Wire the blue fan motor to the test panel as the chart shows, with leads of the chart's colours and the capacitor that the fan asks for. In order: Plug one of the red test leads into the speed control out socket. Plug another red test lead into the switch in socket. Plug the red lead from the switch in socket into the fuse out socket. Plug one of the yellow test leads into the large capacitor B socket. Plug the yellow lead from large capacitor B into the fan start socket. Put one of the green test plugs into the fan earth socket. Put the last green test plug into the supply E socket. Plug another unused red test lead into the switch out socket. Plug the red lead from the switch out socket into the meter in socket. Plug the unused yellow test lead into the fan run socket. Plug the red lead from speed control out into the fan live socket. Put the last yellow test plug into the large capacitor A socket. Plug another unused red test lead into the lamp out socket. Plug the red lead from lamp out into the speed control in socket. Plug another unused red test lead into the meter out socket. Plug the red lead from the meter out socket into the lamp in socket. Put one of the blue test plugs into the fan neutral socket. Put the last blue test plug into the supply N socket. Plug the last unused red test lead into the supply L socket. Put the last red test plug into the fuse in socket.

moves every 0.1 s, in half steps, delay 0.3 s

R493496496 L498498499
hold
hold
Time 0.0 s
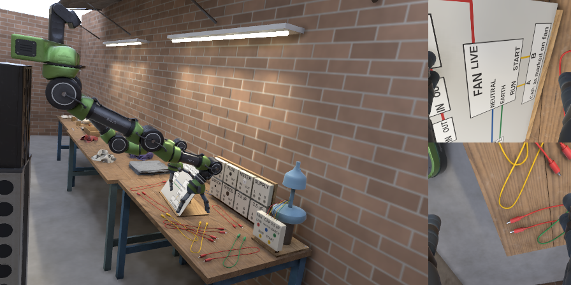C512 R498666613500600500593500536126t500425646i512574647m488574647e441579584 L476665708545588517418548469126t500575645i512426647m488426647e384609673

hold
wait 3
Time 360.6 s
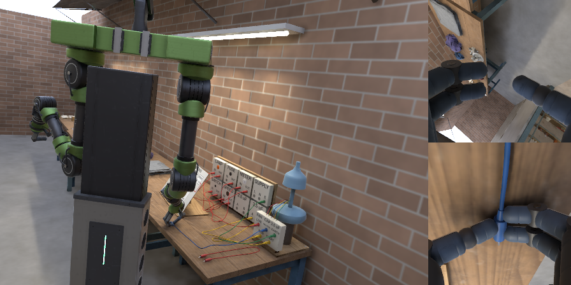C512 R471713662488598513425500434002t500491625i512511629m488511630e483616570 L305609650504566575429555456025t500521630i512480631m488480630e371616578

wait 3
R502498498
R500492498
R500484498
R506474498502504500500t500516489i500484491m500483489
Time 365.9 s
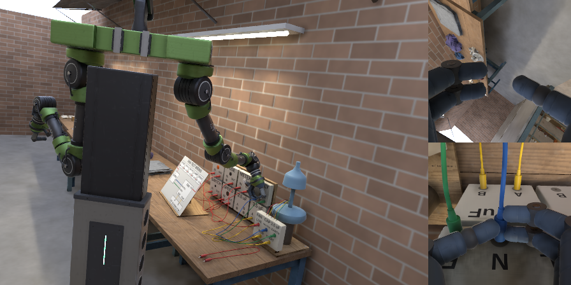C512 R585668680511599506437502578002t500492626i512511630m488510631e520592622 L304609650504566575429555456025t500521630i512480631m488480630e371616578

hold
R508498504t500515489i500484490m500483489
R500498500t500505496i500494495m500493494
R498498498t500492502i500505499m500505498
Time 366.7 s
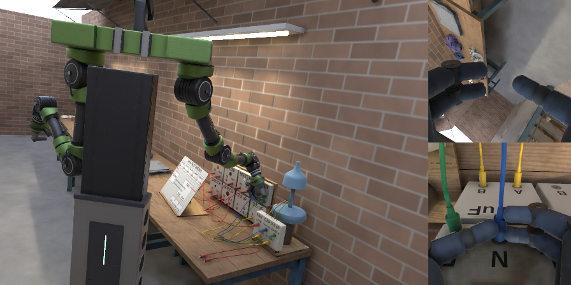C512 R585668680512599508437502578012t500486627i512515629m488514629e518594621 L305608650504566575429555456025t500521630i512480631m488480630e371616578

R483488487
R477482485t500501499i500499500
R477478485
R482484489
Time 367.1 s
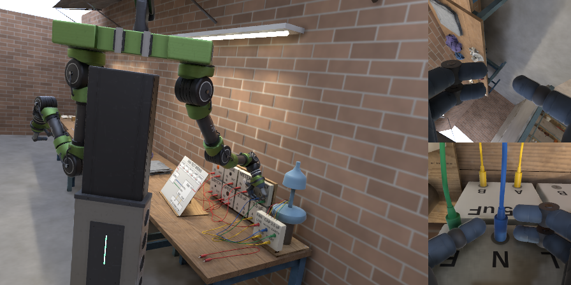C512 R584668679512599507437502578025t500478630i512521631m488520631e517595619 L305608650504566575429555456025t500521630i512480631m488480630e371616578

R490490492
hold
hold
hold
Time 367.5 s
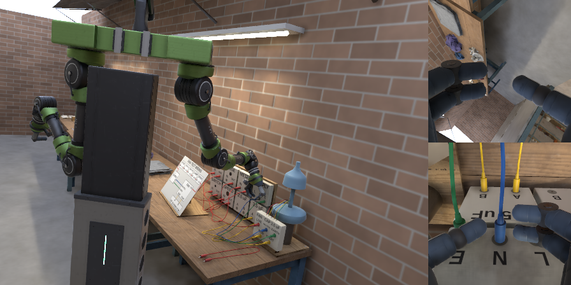C512 R581665677512599508437502578024t500479629i512520631m488520631e514598616 L305608650504566575429555456025t500521630i512480631m488480630e371616578

R498488500506500498500
R494478498514502493500
R486466493525506487500
R477460483535514484500
R470460463547528486500
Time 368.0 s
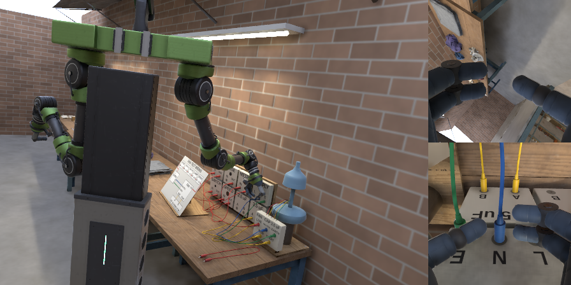C512 R581664678513599510437500578024t500479629i512520631m488520631e513600615 L305608650504566575429555456025t500521630i512480631m488480630e371616578

R467470441556542492500
R466490415560560499500
R468510397560574507500
R467530383555584516500
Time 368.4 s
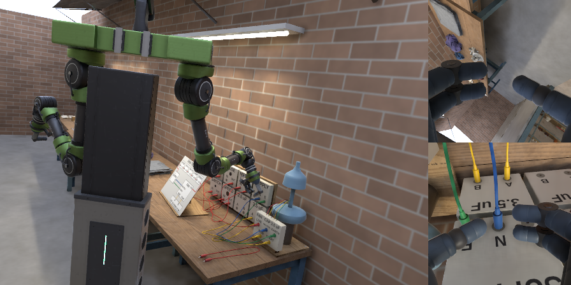C512 R577658674523592530448486584024t500479629i512520631m488520631e504609601 L305608650504566575429555456025t500521630i512480631m488480630e371616578

R467546377549590522500
R463560373539592526500
R459570374533594529500
R453578374525594533500
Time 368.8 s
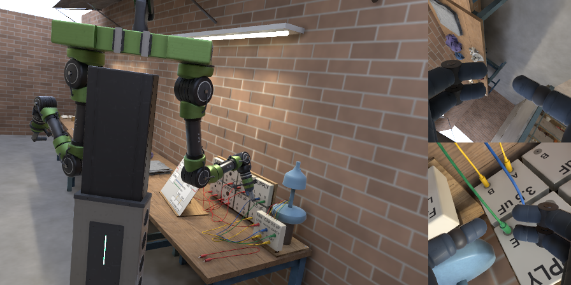C512 R572661656536582546489455589024t500479629i512520631m488520631e493615582 L305608650504566575429555456025t500521630i512480631m488480630e371616578

R449582374520594535500
R443582374514594535500
R439578376508596536500
R437570381506596536500
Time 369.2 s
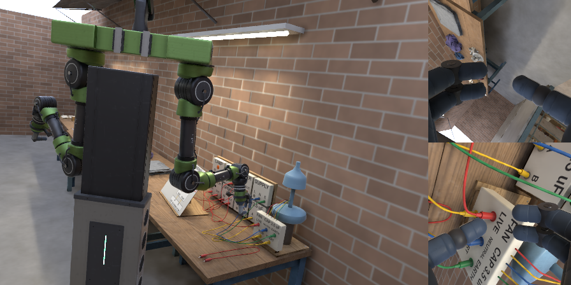C512 R565673636544581538542444571024t500479629i512520631m488520631e482616571 L305608650504566575429555456025t500521630i512480631m488480630e371616578

R435562383504596536500
R433552387501594534500
R433542393501594534500
R434532399499596532500
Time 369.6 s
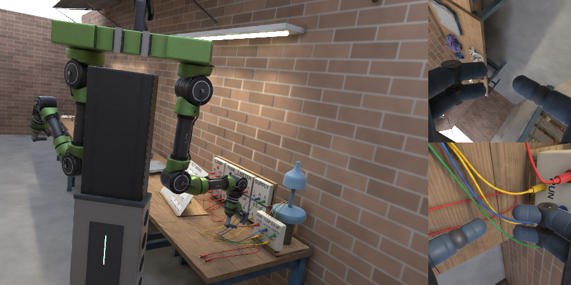C512 R555685615542589517582454534024t500479629i512520631m488520631e474615566 L305608650504566575429555456025t500521630i512480631m488480630e371616578

R434524405499596532500
R434516413499596532500
R435512421501596534500
R433512429502596536500
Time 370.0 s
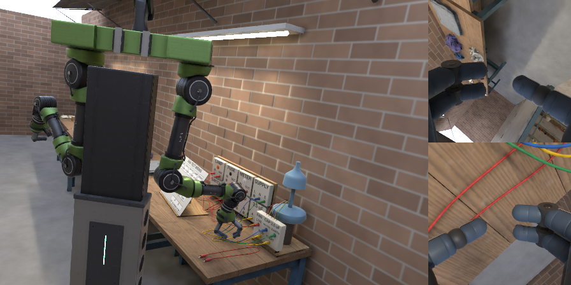C512 R544692598529596498594471484024t500479629i512520631m488520631e466614565 L305608650504566575429555456025t500521630i512480631m488480630e371616578

R431516439502594540500
R434524453500578540500
R441532468500560536500
R459526484499534524500
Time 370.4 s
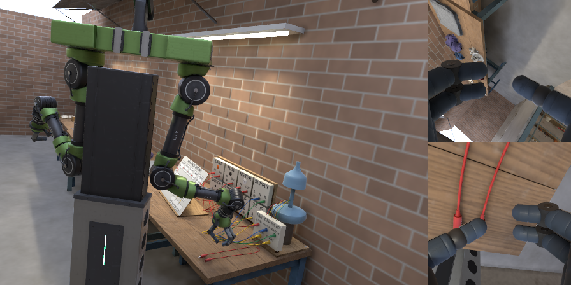C512 R532694585505599490576489436024t500479629i512520631m488520631e461613569 L305608650504566575429555456025t500521630i512480631m488480630e371616578

hold
hold
hold
R500500498500500500500
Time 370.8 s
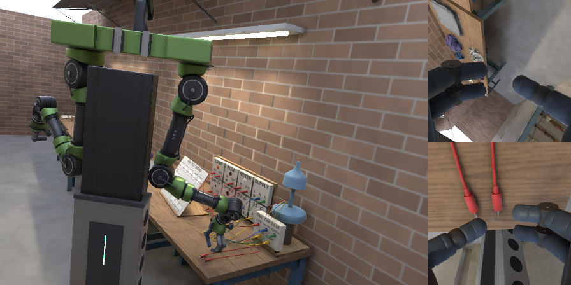C512 R523698582486599490557500418024t500479629i512520631m488520631e461613571 L305608650504566575429555456025t500521630i512480631m488480630e371616578

hold
R500508498t500501499i500499499m500498499
R500524500t500508496i500494497m500494497
R500538500t500502499i500499499m500498499
R500546502t500507497i500494498m500494498
R500544500t500499503i500500502m500500502
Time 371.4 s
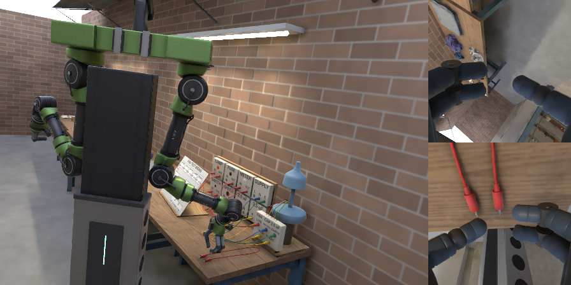C512 R523700582486598490556500417020t500481628i512519630m488518630e461613571 L305608650504566575429555456025t500521630i512480631m488480630e371616578

R500540500t500503500i500497500m500497500
R498534498t500497503i500501502m500502502
R500530498i500501501
R500526498m500502501
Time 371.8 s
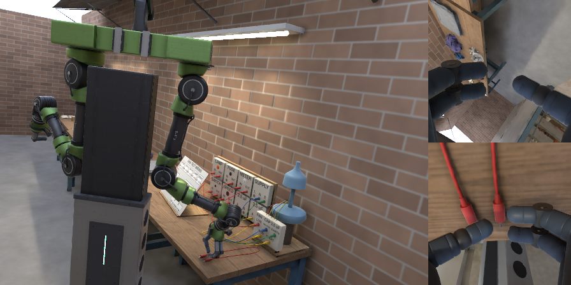C512 R523707582485598490557500418014t500484628i512516630m488515630e464614571 L305608650504566575429555456025t500521630i512480631m488480630e371616578

R500526500m500501500
R500520500
hold
hold
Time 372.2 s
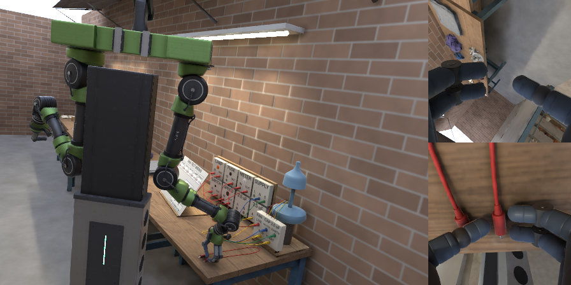C512 R523712582486598490557500417017t500482630i512516630m488516631e466614571 L305608650504566575429555456025t500521630i512480631m488480630e371616578

hold
hold
Rt500503501i500497501m500496500
Rt500504501i500496501m500495500
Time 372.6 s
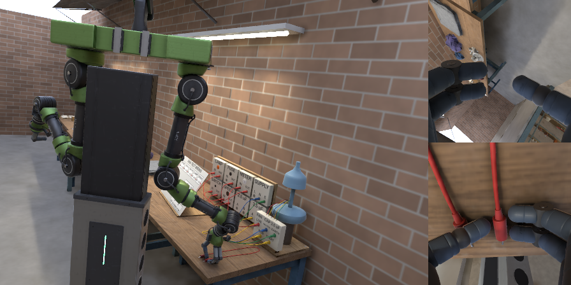C512 R523713582486599491557500418017t500483629i512516630m488517631e467614571 L305609650504566575429555456025t500521630i512480631m488480630e371616578

Rt500504501i500496501m500495500
R500506498t500505501i500496501m500495500
Ri500496501m500495500
Rt500499500i500495500m500500499
Rt500504497i500497498m500496497
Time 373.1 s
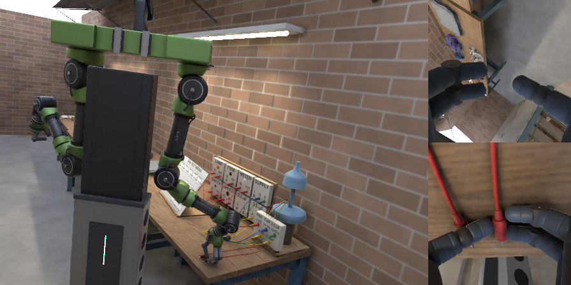C512 R523713582486599491557500418009t500486629i512513630m488512631e467614571 L305609650504566575429555456025t500521630i512480631m488480630e371616578

Rt500513490i500491494m500489493
Rt500521484i500486491m500483490
Rt500521483i500484490m500483489
Rt500519485
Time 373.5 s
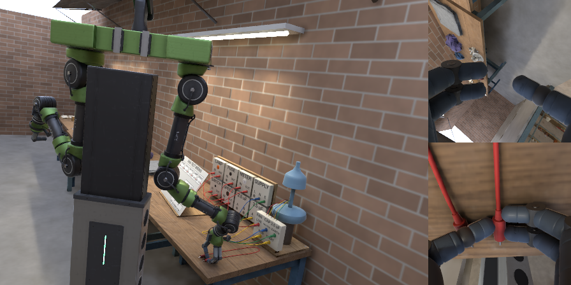C512 R523713582486599491557500418006t500488628i512510630m488510630e467615571 L305609650504566575429555456025t500521630i512480631m488480630e371616578

Rt500518487
hold
hold
R500500498
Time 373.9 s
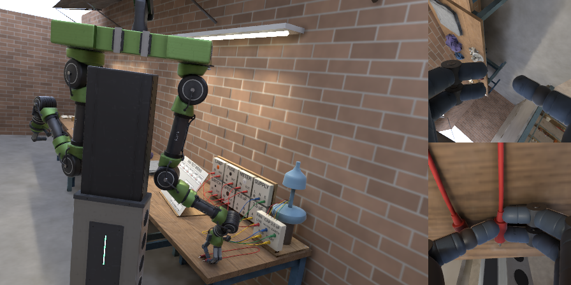C512 R523713582486599490557500418002t500491625i512510629m488510630e467614571 L305609650504566575429555456025t500521630i512480631m488480630e371616578

R502494498
R502486498
R504474500500496500500
R512452505501470488500
R525432513503442476500
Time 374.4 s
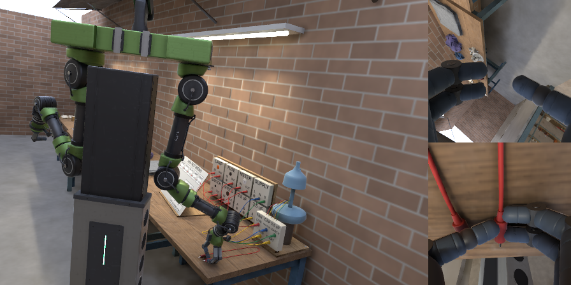C512 R523712582486599490557500418002t500491625i512511629m488510630e466614571 L305608650504566575429555456025t500521630i512480631m488480630e371616578

R541410522504420464500
R555394530504412460500
R568384539504410458500
R574380547504410456500
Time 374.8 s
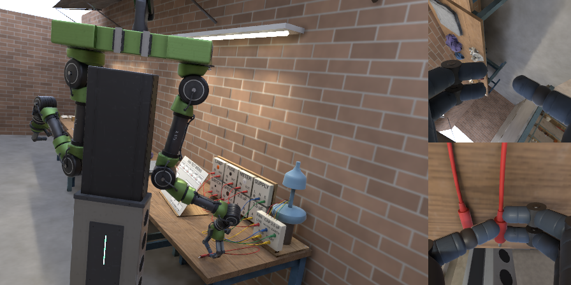C512 R527703584499599490575494434002t500491625i512511630m488510630e461613569 L305608650504566575429555456025t500521630i512480631m488480630e371616578

R577380559504410454500
R575382569504410454500
R568386583502410456500
R560392596502410458500
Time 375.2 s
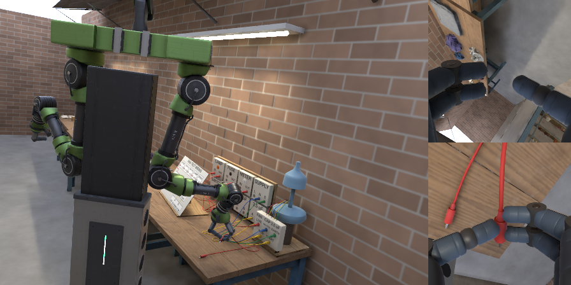C512 R539683591528596499594473479002t500491625i512511630m488510630e458612565 L305608650504566575429555456025t500521630i512480631m488480630e371616578

R545402610500408460500
R531414623500406462500
R520430637497406466500
R514446648495404470500
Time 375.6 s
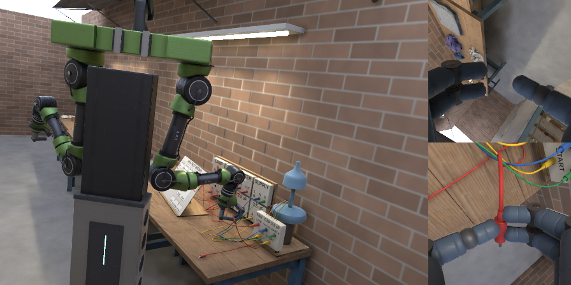C512 R550665607546587520583450525002t500491625i512511630m488510630e462613561 L305608650504566575429555456025t500521630i512480631m488480630e371616578

R513466660489404474500
R513484666483406479500
R517502671475408481500
R521514671467412485500
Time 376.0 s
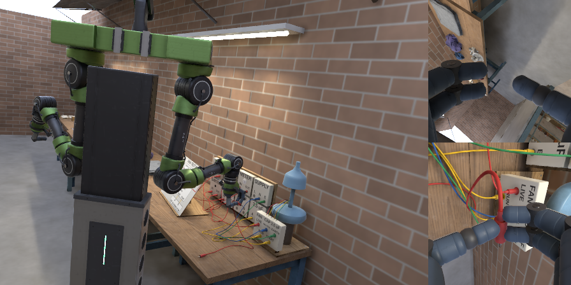C512 R553655631543579542548440564002t500491625i512511630m488510630e473615563 L305608650504566575429555456025t500521630i512480631m488480630e371616578

R527526659462416490500
R532534643456424492500
R539540616454430494500
R544542594454436494500
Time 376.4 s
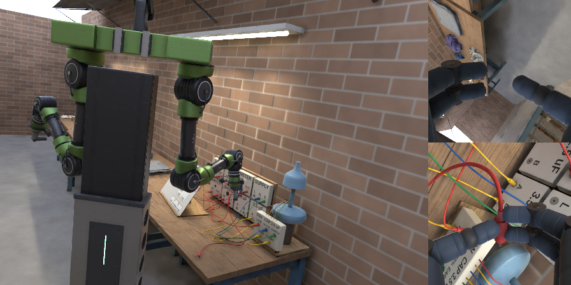C512 R556657659528584547503451587002t500491625i512511630m488510630e490615581 L305608650504566575429555456025t500521630i512480631m488480630e371616578

R547540570454440496500
R546536554452442496500
R546530542450444496500
R541522532452446498500
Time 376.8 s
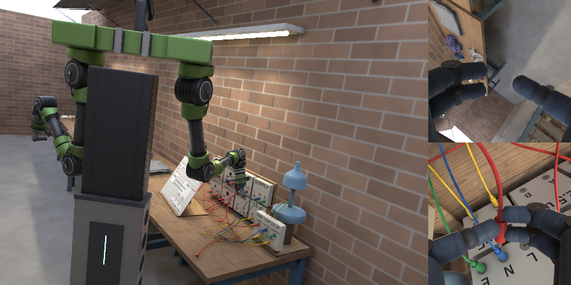C512 R562664677515594531467475591002t500491625i512511630m488510630e502609602 L305608650504566575429555456025t500521630i512480631m488480630e371616578

R529512519466462499500
R514506507
hold
R500498498
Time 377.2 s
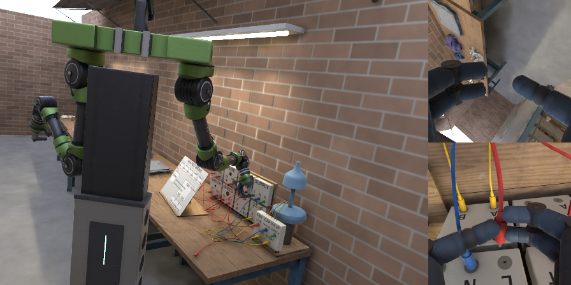C512 R569669683510599509440499580002t500491625i512511630m488510630e510599618 L305608650504566575429555456025t500521630i512480631m488480630e371616578

hold
hold
hold
hold
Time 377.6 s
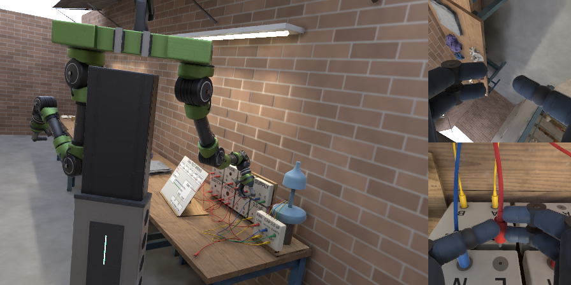C512 R570669683509599506438501578002t500491625i512511630m488510630e511598620 L305608650504566575429555456025t500521630i512480631m488480630e371616578

hold
hold
hold
hold
hold
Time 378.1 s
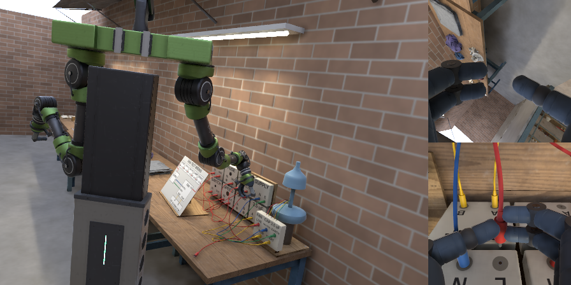C512 R570669683510599507438501579002t500491625i512511630m488510630e511598620 L305608650504566575429555456025t500521630i512480631m488480630e371616578

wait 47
R506496502502500496500
R514496507
R521494513504500494500
R523494513504500494500
R520494511504500494500
R518496509
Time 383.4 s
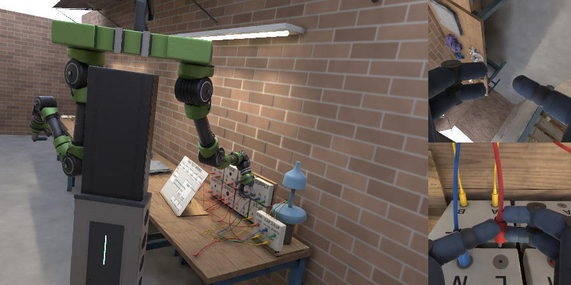C512 R571669684511599507438501579002t500491625i512511630m488511630e512597621 L305608650504566575429555456025t500521630i512480631m488480630e371616578

R514496507
R512498505
R510498506
R512498505
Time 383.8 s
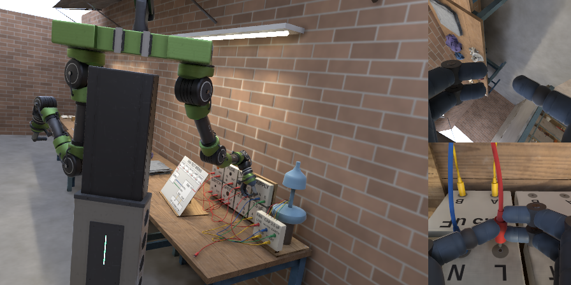C512 R575668686514599509438502579002t500491625i512511630m488511630e513595623 L305608650504566575429555456025t500521630i512480631m488480630e371616578

R516498507
R520496511
R527496515
R527498517
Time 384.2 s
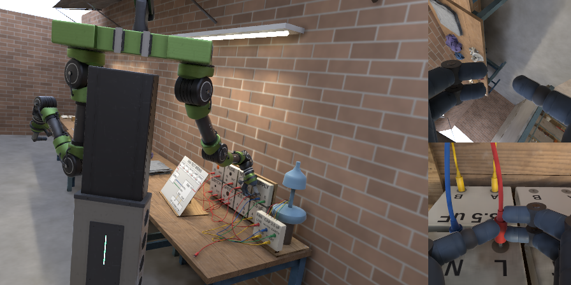C512 R577668687514599509438502578002t500492625i512511630m488511630e515593625 L305608650504566575429555456025t500521630i512480631m488480630e371616578

R525496515
hold
hold
hold
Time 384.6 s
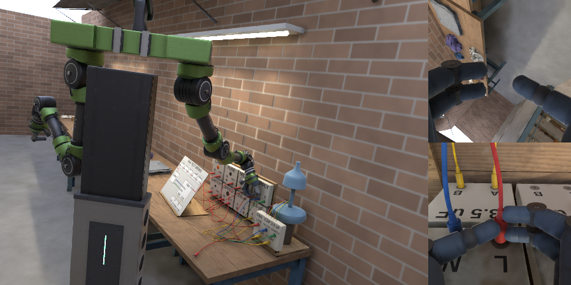C512 R579668689514599508438502578002t500492625i512511630m488511630e518589628 L304609650504566575429555456025t500521630i512480631m488480630e371616578

hold
R508498504t500515489i500485491m500484490
R500498498t500506497i500493496m500492495
Rt500495503i500502500m500502499
R500498498t500491504i500506501m500506500
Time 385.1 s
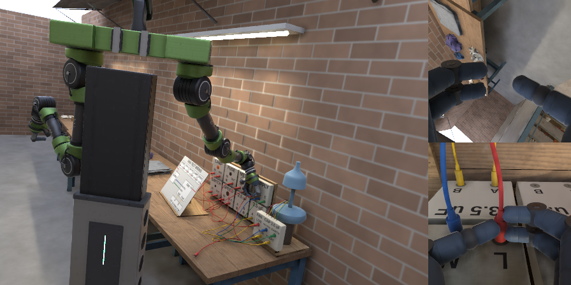C512 R579668689514599508438502578002t500492625i512511630m488511630e518588628 L304609650504566575429555456025t500521630i512480631m488480630e371616578

Rt500490504i500506501m500506500
R498500496t500491503i500506500m500505500
R492498492t500497501i500503500m500502500
R485496489i500501500
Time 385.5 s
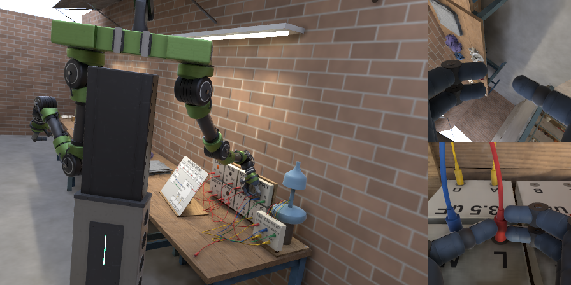C512 R579668689514599509438502579012t500486628i512515630m488514630e517590627 L305608650504566575429555456025t500521630i512480631m488480630e371616578

R477496485t500502499i500499500
R475492483
R473486481t500501500
R475480481
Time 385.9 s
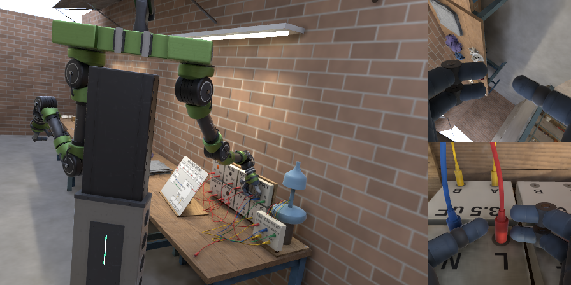C512 R578668688514599509438502579020t500481630i512518630m488517630e515592625 L305608650504566575429555456025t500521630i512480631m488480630e371616578

R481482487
hold
R496494496
hold
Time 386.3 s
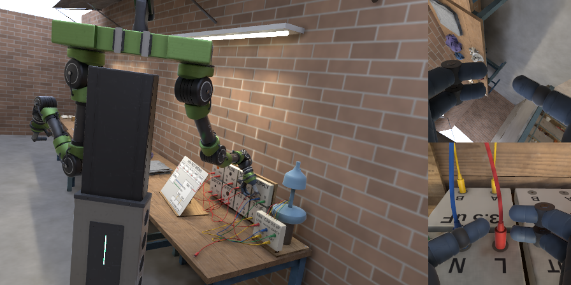C512 R574666686514599509438502579018t500482629i512517630m488517630e512597620 L305608650504566575429555456025t500521630i512480631m488480630e371616578

hold
hold
R498488500506500498500t500497500i500503500m500503500
R496478500512502493500
R494464494522504489500
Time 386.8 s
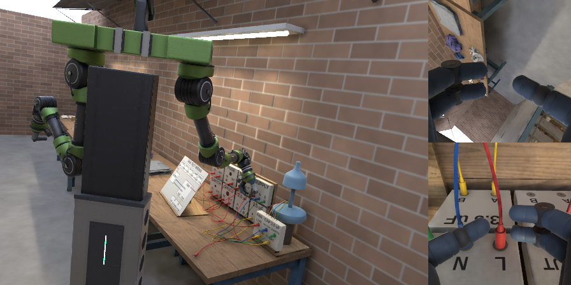C512 R573665685514599509438502579018t500482630i512517630m488517630e511597620 L305608650504566575429555456025t500521630i512480631m488480630e371616578

R493458480527508485500
R496460450533518487500
R499470420534528489500
R505490388532540493500
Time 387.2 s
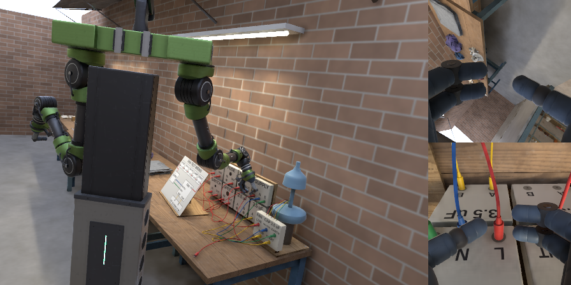C512 R573661685519597518440497580024t500479630i512520630m488520630e508602614 L305608650504566575429555456025t500521630i512480631m488480630e371616578

R510508365526548497500
R514524353520554501500
R516534351516556503500
R514538351512558505500
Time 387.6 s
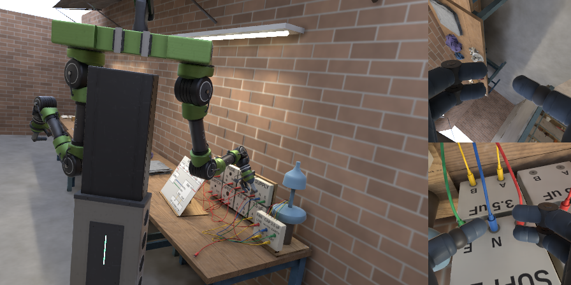C512 R573658670529591530456485588024t500479630i512520630m488520630e501611597 L305608650504566575429555456025t500521630i512480631m488480630e371616578

R514540351510558506500
R512542351508560508500
R510542351506562508500
R508542352506566508500
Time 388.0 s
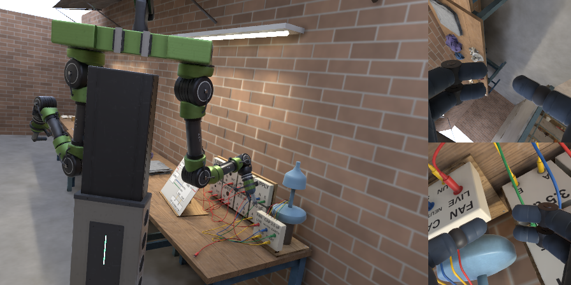C512 R576664645536589528486476596024t500479630i512520630m488520630e495614584 L305608650504566575429555456025t500521630i512480631m488480630e371616578

R504542352504566508500
R502544354502568508500
R498542358502568508500
R497536378500560506500
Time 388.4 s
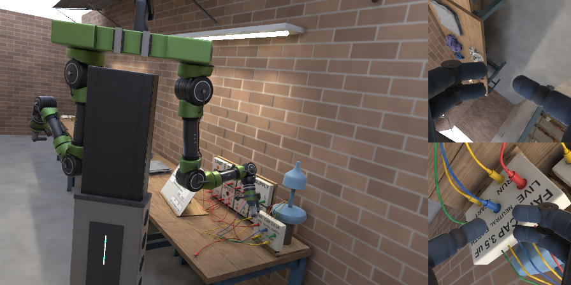C512 R578671621540590517522472593024t500479630i512520630m488520630e490616577 L305608650504566575429555456025t500521630i512480631m488480630e371616578

R494530402500548506500
R495518440498530504500
hold
hold
